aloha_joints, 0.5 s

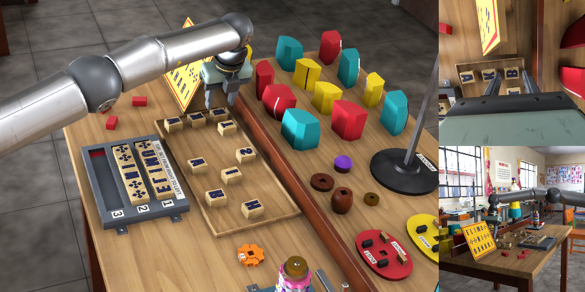R joints -13 74 34 29 -20 75 -65, 726 314 840, 0 25 -97, 100 2 0, 47. Torso joints 447. Base. Camera 277 -789 1643, 30 73 -62, 94 -34 5
[-0.220, 1.285, 0.601, 0.508, -0.346, 1.316, -1.139, 0.43, 0.447, 0.000, 0.000, 0.000]

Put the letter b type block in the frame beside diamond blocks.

[-0.214, 1.310, 0.593, 0.539, -0.347, 1.264, -1.141, 0.43, 0.447, 0.000, 0.000, 0.000]
